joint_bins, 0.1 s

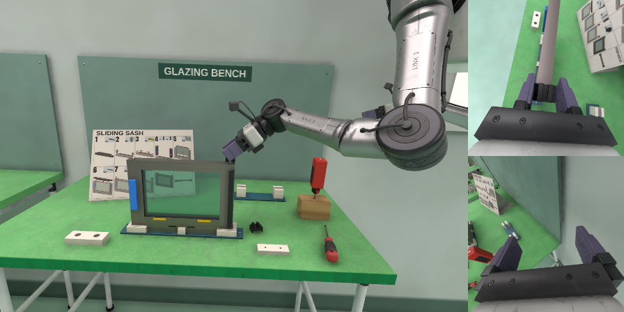R joints -20 31 -33 140 -18 -41 -148, 329 -116 366, 85 40 -34, 42 -91 0, 94. L joints -28 24 23 117 -10 -67 -121, 298 572 275, 38 66 -64, 87 -50 0, 36. Torso joints 682. Base. Camera -320 907 455, 84 -48 -26, -49 -87 4

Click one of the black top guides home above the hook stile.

128 128 128 128 128 128 128 255 128 128 127 126 127 131 129 72 128 128 128 128
